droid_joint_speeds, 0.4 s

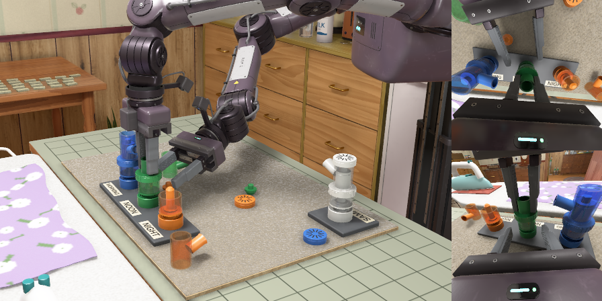R joints 67 4 -108 71 14 -29 -99, 615 213 921, 73 62 -30, 65 -76 0, 58. L joints 102 17 -126 46 -74 30 144, 648 240 959, 0 0 -100, -40 91 0, 25. Torso joints 745. Base. Camera 670 1282 1371, -15 -93 -35, -99 16 1

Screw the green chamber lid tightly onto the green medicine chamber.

[-0.05, -0.24, 0.04, -0.43, -0.07, 0.18, 0.06, 0.47, 0.00, 0.00, 0.00, 0.00, 0.00, 0.00, 0.00, 0.82, 0.000, 0.000, 0.000, 0.000]
